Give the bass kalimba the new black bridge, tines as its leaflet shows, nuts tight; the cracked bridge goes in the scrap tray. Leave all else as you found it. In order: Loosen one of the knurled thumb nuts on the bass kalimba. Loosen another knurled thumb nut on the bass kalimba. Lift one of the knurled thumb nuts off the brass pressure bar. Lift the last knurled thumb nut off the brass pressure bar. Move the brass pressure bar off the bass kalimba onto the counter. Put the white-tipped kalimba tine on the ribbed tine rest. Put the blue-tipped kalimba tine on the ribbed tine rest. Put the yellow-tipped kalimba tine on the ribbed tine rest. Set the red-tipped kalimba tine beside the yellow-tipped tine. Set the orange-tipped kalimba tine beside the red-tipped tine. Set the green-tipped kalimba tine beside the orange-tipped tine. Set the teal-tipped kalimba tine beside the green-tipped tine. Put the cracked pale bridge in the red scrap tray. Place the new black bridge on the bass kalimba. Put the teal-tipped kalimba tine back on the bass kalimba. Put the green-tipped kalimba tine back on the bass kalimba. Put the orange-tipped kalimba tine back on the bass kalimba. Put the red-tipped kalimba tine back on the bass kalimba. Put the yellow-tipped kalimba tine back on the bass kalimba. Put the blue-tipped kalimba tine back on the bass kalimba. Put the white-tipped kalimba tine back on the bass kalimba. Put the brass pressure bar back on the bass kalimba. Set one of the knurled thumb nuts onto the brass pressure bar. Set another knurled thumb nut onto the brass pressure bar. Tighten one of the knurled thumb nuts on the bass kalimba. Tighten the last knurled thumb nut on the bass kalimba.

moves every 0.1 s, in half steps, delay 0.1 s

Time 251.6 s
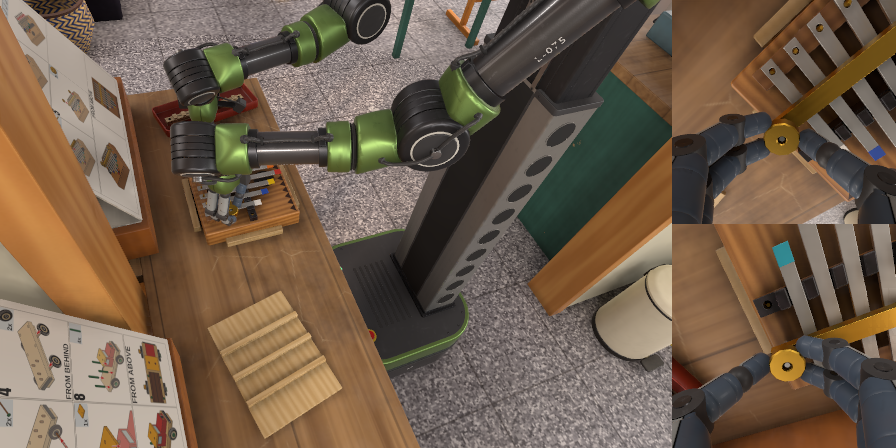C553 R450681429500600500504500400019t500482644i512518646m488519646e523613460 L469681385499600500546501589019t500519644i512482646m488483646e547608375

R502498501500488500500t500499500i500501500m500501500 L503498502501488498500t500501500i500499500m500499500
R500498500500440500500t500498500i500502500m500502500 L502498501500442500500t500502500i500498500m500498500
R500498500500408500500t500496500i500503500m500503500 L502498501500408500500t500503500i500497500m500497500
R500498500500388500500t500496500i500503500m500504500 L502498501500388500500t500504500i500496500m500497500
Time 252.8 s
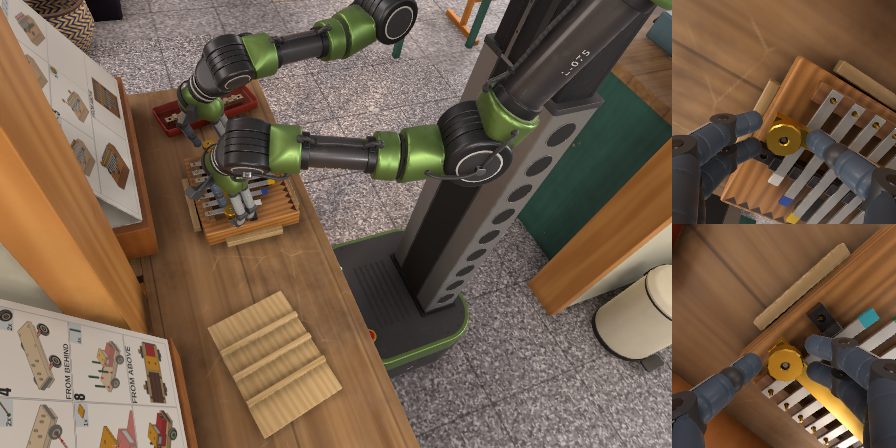C553 R450681429502600501599498484034t500474645i512525646m488525646e539618471 L468681385501600500422501563034t500526645i512475646m488475647e566616377

R500496500498416503500t500511500 L499496502500418503500m500511500
R498496499499448504500t500504499i500498500m500498500 L500498503500448503500t500499500i500501500m500502500
Rt500506497i500497498m500497498 Lt500497498i500501499m500502498
R500498500499490502500t500510495i500493497m500493497 Lt500492496i500505497m500506497
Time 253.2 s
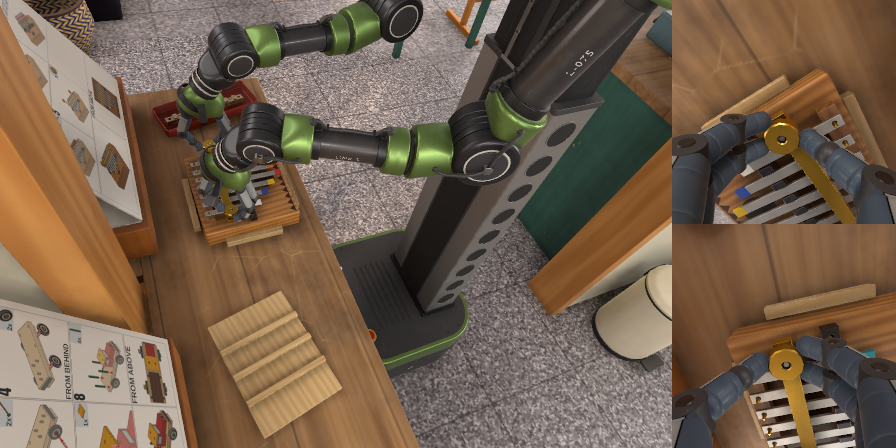C553 R450681429500600500596500527022t500480646i512519647m488519647e542619475 L468681385500600500403500525022t500520646i512481647m488481647e571617378

Ri500492497m500492497 L503498500500496500500t500489496i500508497m500508497
R502498501t500511496i500490497m500490497 Lt500489496i500509497m500509497
hold
hold
Rm500490497
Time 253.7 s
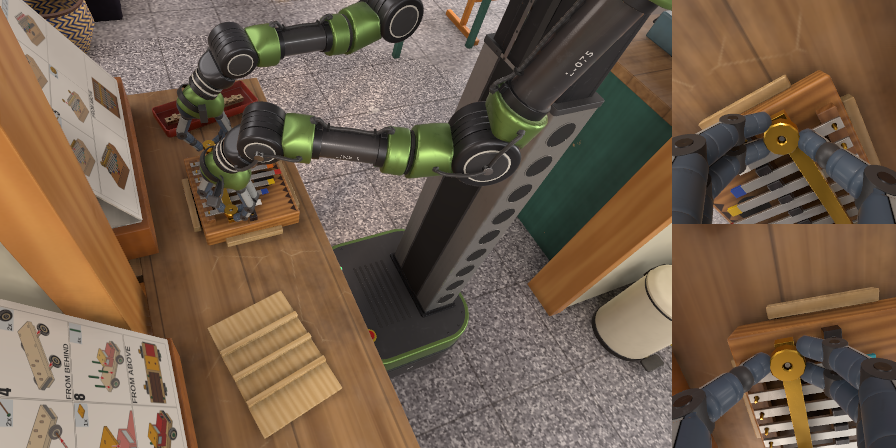C553 R450681428500600500596500529019t500482644i512518646m488519646e543619475 L468681385500600500402500522019t500519644i512482646m488483646e571617378

hold
R504496501
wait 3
R504496501500518500500 L503498500500518500500
R504496501500540500500 L503498500500540500500
R503498502500570500500 L503498500500572500500
R503498502502594501500 L504498501500596500500
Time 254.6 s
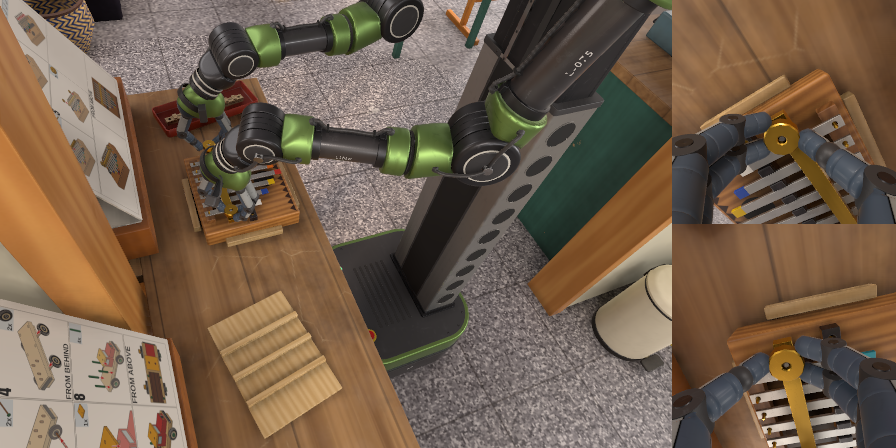C553 R450681429500600500597500522019t500482645i512517646m488518646e543619475 L468681385501600500404500529019t500519644i512482646m488483646e571617378

R503498502502612501500 L503498502500612500500
R503496502502622501500 L503498502502620501500
R503496502502624501500 L504498501502624501500
R503496502502624501500 L504498501502626501500
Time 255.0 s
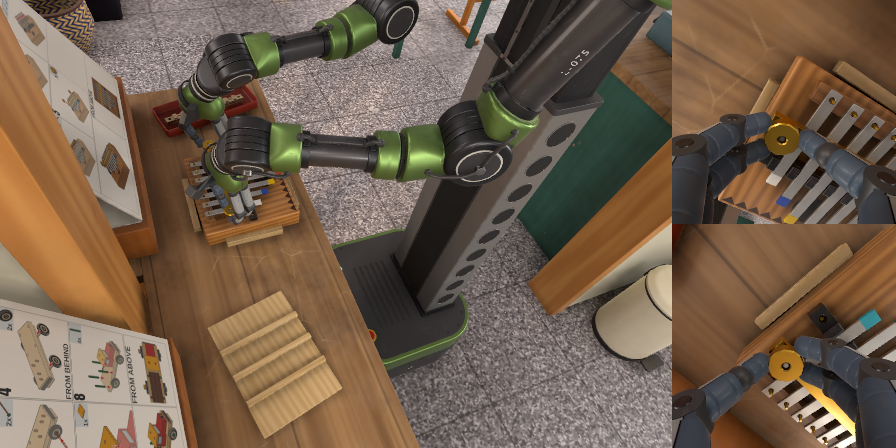C553 R450681429501600499592499461019t500481645i512517646m488518646e537618470 L468681386501600499439501579019t500519644i512482646m488483646e564615376

R503498502502624501500 L504496501503626500500
R503498502503624500500 L504496501503626500500
R503496502503624500500 L504496501503626500500
R503496502503620500500 L504498501501622498500
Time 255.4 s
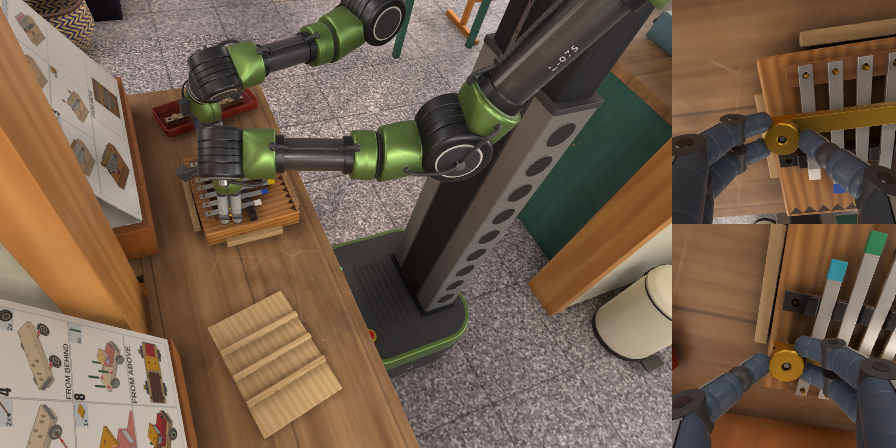C553 R450681429500600499548499412019t500482645i512517646m488518646e528615463 L468681386499600499502501600019t500519644i512482646m488483646e552611375

R503496502501606498500 L504496501501606498500
R503496502501582498500t500508498i500494498m500493498 L503496502501582498500t500492497i500507498m500505498
R503496502501536498500t500503499i500498499m500497499 L503496502501536498500t500497499i500502499m500502499
R502496501500488500500t500499500i500501500m500501500 L503496502501490498500t500501500i500499500m500499500
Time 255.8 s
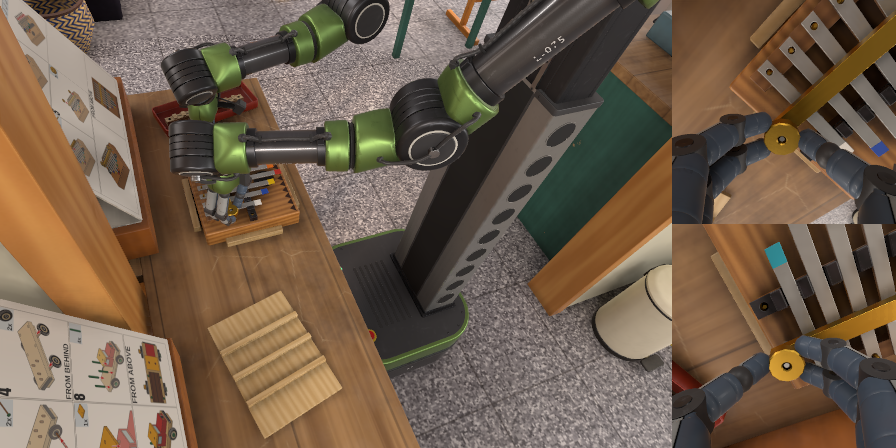C553 R450681429500600500499500400019t500482645i512517646m488518646e522612459 L469681385499600500550501587019t500519644i512482646m488483646e545607375

R502498501500440500500t500498500i500502500m500502500 L502498501498442499500t500502500i500498500m500498500
R500498500500408500500t500496500i500502500m500503500 L502498501500410500500t500503500i500497500m500497500
R500498500500388500500t500496500i500503500m500504500 L502498501500388500500t500504500i500496500m500497500
R500498500500380500500t500495500i500505500m500505500 L502498501502380501500
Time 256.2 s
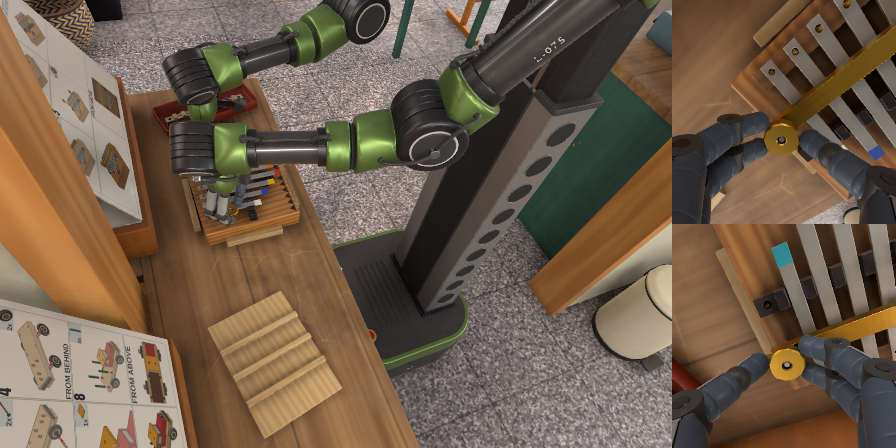C553 R450681429501600500516500401024t500479645i512520646m488521646e524613461 L468681386500600499535501594024t500521644i512480646m488480646e547608375

R500498500500378503500 L502498501502378501500m500496500
R501498498500376503500m500502500 L502498501502378501500t500502500i500498500
R501498498500376503500t500498500i500502500 L502498501502378501500t500502501
R501498498499376502500 L500498500502376501500i500498501m500498501
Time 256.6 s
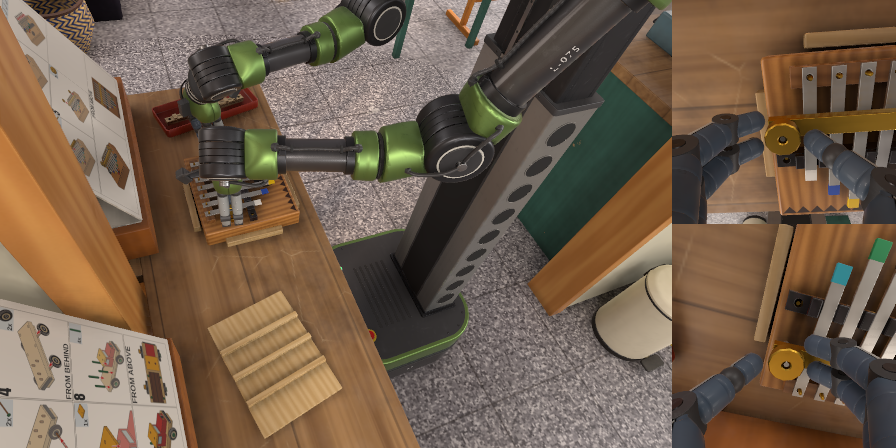C553 R450681429501600500573499432033t500475645i512524647m488525647e533617466 L468681385501600499470501596031t500524644i512477646m488477646e559613375

R500498500499378502500 L500498500500376503500
R500498500498380503500t500503500i500496500m500496500 L500498500499380502500t500497500i500503500m500503500
R500496500498396503500t500511500i500488500m500488500 L499496502500396503500t500489500i500512500m500512500
R500496500498420503500 L499496502500420503500t500497499i500503499m500503499
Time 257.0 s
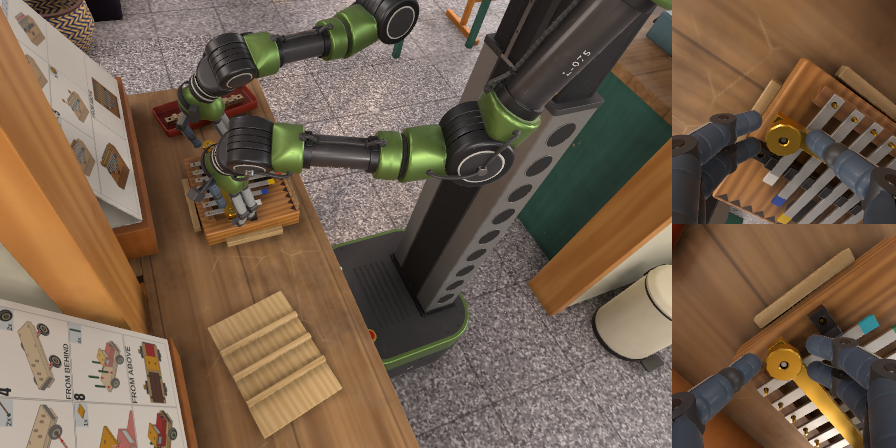C553 R450681428501600501600499492034t500474645i512525647m488525647e540619472 L468681385501600500418501557033t500526645i512475647m488475647e568616377

R500496500498466503500t500501500i500499500m500499500 L500498503500466503500t500498500i500502500m500502500
R502498501499512502500t500502498i500499498m500499498 L502498501499512502500t500498499i500502499m500502499
R502500501500558500500t500507496i500495497m500496497 L503500502500558500500t500492498i500507498m500507498
R502500501500592500500t500511496i500492497m500493497 L503500502500592500500t500488496i500510497m500510497
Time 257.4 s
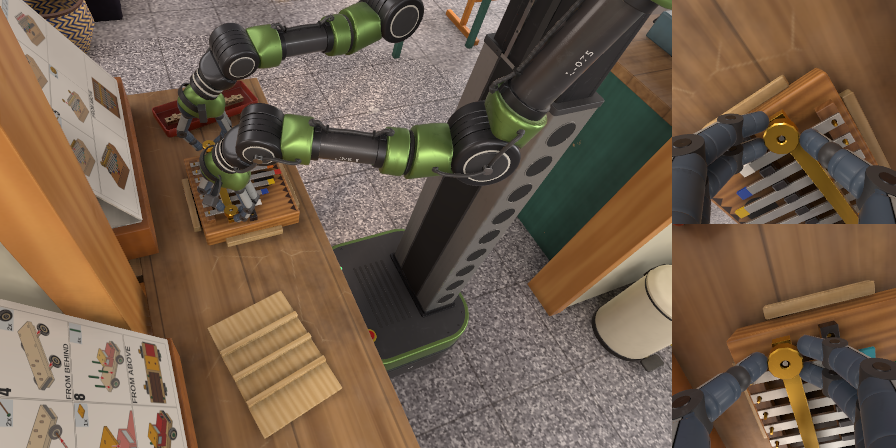C553 R450681428500600500598500521023t500479645i512519647m488519647e543619475 L468681385500600500405500531023t500521645i512480646m488480646e571617378

R502498501500612500500i500494498 L502498501500612500500t500487495i500511497m500510497
R503498502502620501500t500511497i500493498m500492498 L503498502502620501500
R503498502502624501500 L503498502502622501500t500488496i500509497
R503498502502624501500 L503498502503624500500
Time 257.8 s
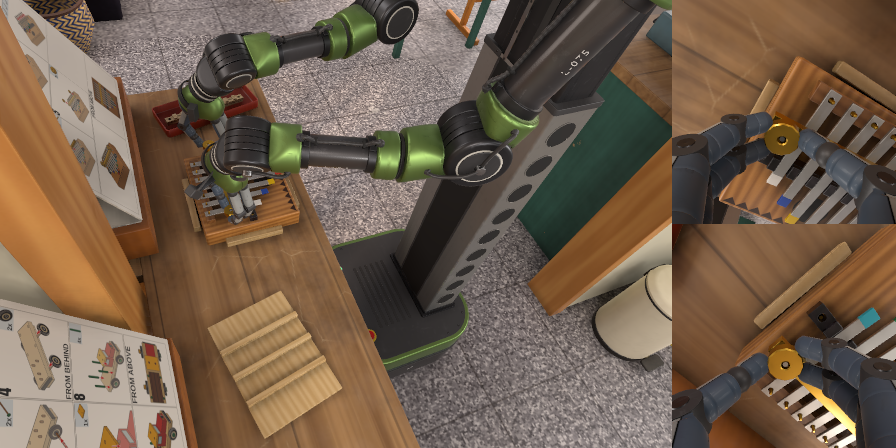C553 R450681429501600499595499469019t500481644i512517646m488517645e539618471 L468681386501600499433501574019t500519644i512483646m488483646e566616376

R503498502502624501500 L504498501503624500500
R503498502503624500500 L504498501503624500500
R503498502503624500500 L504498501503624500500
R504498501503620500500 L504498501501620498500
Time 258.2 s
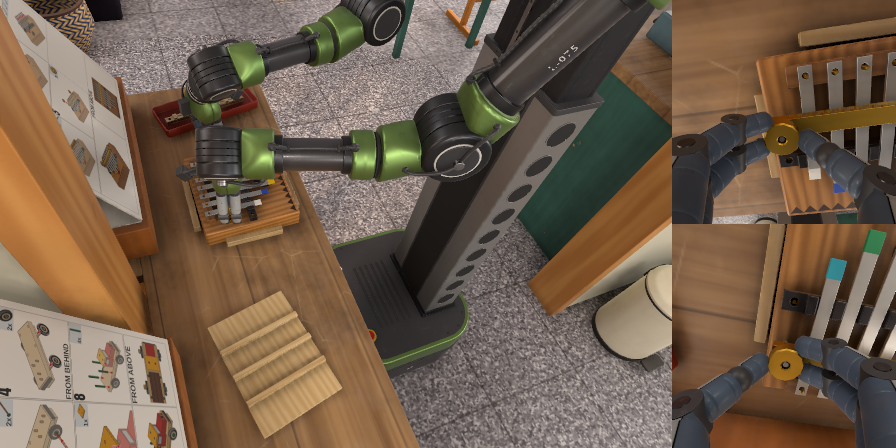C553 R450681429500600499555499416019t500481644i512517646m488517646e530616464 L468681386500600499494501600019t500519644i512483646m488483646e555612375

R504498501503604500500 L504498501501604498500
R504498501501580498500t500507497i500494498m500494498 L504498501501580498500t500491497i500507498m500507498
R503498502501536498500t500503499i500498499m500498499 L503498502501536498500t500497499i500502499m500502499
R503498502501488498500t500499500i500501500m500501500 L503498502500490500500t500501500i500499500m500499500
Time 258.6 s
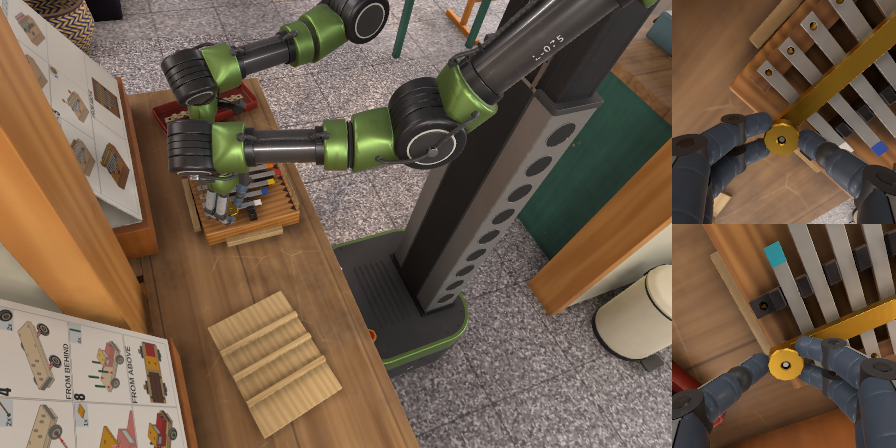C553 R450681429500600500499500400019t500481644i512517646m488517646e522612459 L468681386500600500550501586019t500519644i512483646m488483646e545606375

R502498501500442500500t500498500i500502500m500502500 L502498501500442500500t500502500i500498500m500498500
R503498500500408500500t500497500i500503500m500503500 L502498501500408500500t500504500i500497500m500497500
R501498498500388500500t500496500i500504500m500504500 L502498501500388500500t500504500i500496500m500497500
R500496500500380500500i500503500 L502496501502380501500t500505500i500495500m500495500
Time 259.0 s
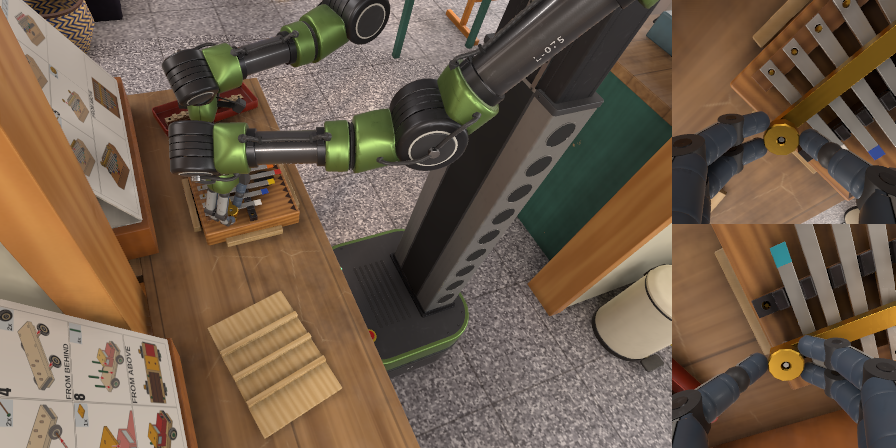C553 R450681429501600500516500401024t500479644i512520646m488520646e524613460 L468681386500600499535501594024t500521645i512480646m488480646e547608375

R500496500500376503500i500503500m500503500 L500496500502376501500
R500498500500376503500t500498500i500503500m500503500 L500498500502376501500
R500498500500376503500t500498501 L500498500500376503500t500501500
R500498500499376502500i500502501 L500498503500378503500t500501501i500499500
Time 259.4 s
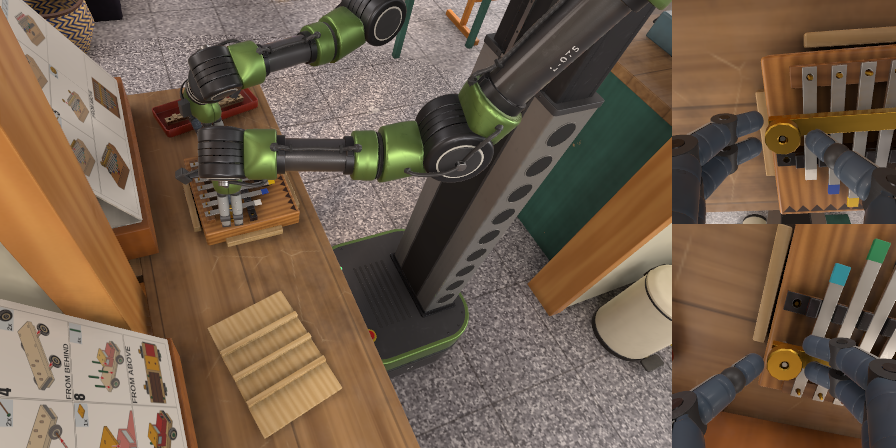C553 R450681429501600500573499432031t500475645i512523646m488523646e533617466 L468681385501600500470501595033t500526645i512476646m488475646e559613375

R500498500499378502500 L502498501500378503500
R500496500498380503500t500503500i500497500m500497500 L500498500500380503500t500497500i500504500m500503500
R500496500498396503500t500512500i500488500m500489501 L500498500500396503500t500488500i500511500m500511500
R500496500498420503500t500511500 L499496502500420503500t500491500i500508500m500508500
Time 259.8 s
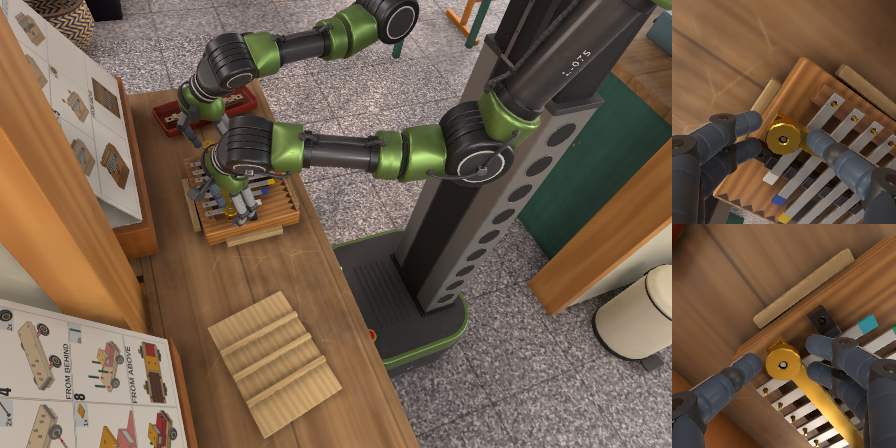C553 R450681428502600501600499492033t500474645i512525647m488525646e540619472 L468681385501600500418501557034t500526645i512475646m488475646e568616377

R497498500498466503500t500501500i500499500m500500499 L500498503500466503500t500496499i500502499m500503499
R500500500499512502500t500503497i500500498m500501498 L502498501499510502500t500494497i500503498m500503498
R502500501500558500500t500508495i500496497m500497497 L502500501500558500500t500489495i500508497m500508497
R503498500500592500500t500510496i500493497m500494498 L502498501500592500500
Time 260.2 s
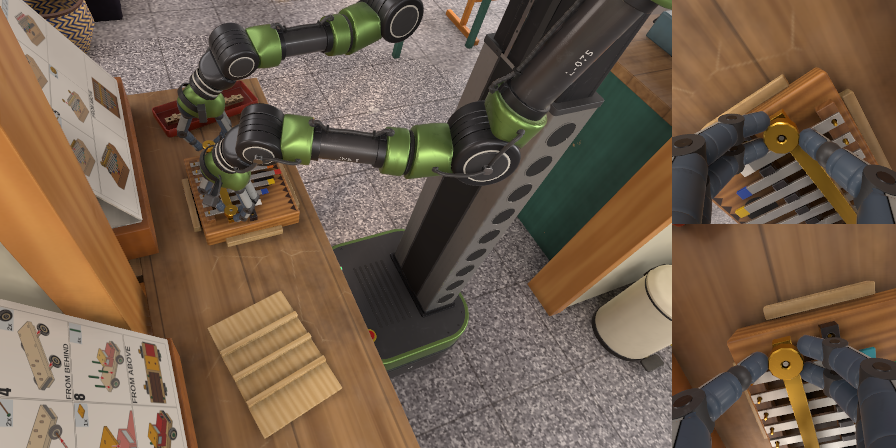C553 R450681429500600500598500521023t500480646i512519647m488520646e542619475 L468681386500600500405500531021t500520645i512481646m488481646e571617378

R504498501502612501500t500510497i500492498m500492498 L502498501500612500500t500489496i500509497
R503496502502620501500 L504496501502620501500m500507498
R503496502502624501500t500510497 L504496501502624501500
R503496502502624501500 L504496501502624501500
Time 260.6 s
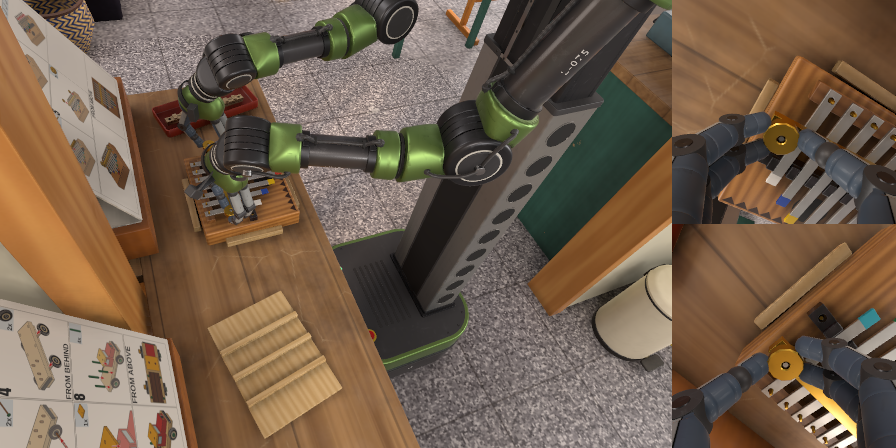C553 R450681429501600499592499461019t500481644i512517646m488518645e537618470 L468681386501600499439501579019t500518644i512482646m488483646e563615376

R503498502502624501500 L503498500503626500500
R503498502503624500500m500493498 L503496500503624500500
R504498501503624500500 L503496500503626500500
R504496501503622500500 L503496500501622498500
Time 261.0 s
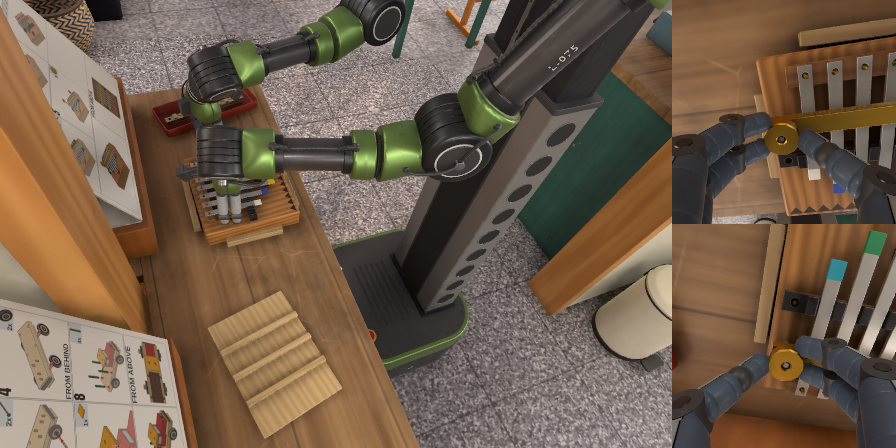C553 R450681429500600499555499417019t500481644i512517646m488518646e530616465 L468681386500600499493501600019t500518644i512482646m488483646e555612375

R504496501503606500500 L503496500501606498500
R504496501503584500500 L503496500501584498500
R504496501501552498500 L503496500501554498500
hold
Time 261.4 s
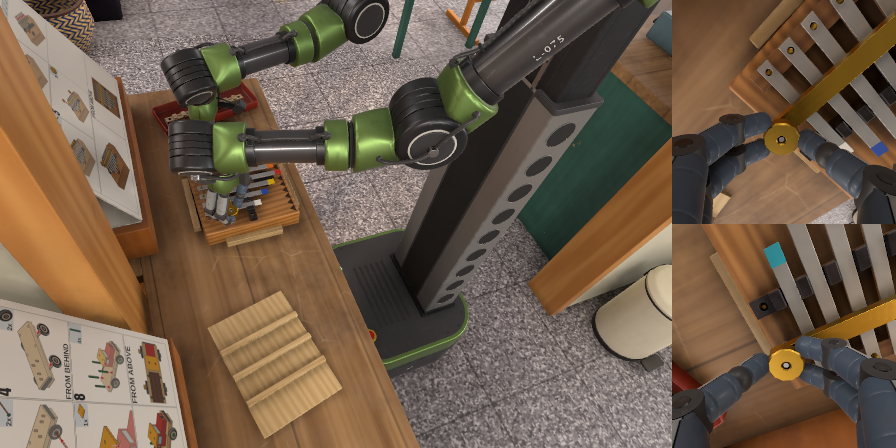C553 R450681429500600500494500400019t500481644i512517646m488518646e521612459 L468681386499600500554500584019t500518644i512482646m488483646e544606375

R502498501500510500500
hold
L502496501500502500500
hold
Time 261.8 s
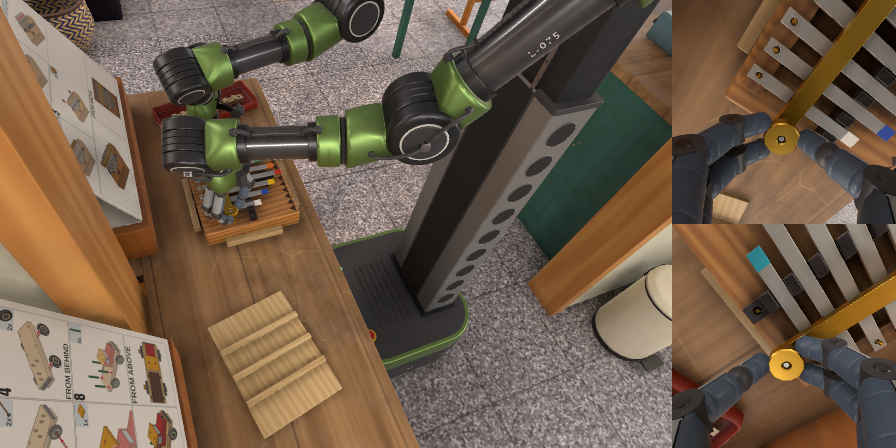C553 R450681429500600500487500401019t500482644i512517646m488518646e520611459 L469681385500600500561500580019t500518644i512482646m488483646e543605375

hold
R502498501500482500500t500507498i500494498m500494498 L502498501500482500500t500492497i500507498m500506498
R502498501500460500500t500502499i500498499m500498499 L502498501500460500500t500497499i500502499m500502499
R502498501500428500500t500499500i500501500m500501500 L502498501500428500500t500501500i500499500m500499500
R502498501500404500500t500498500i500502500m500502500 L502498501500404500500t500502500i500498500m500498500
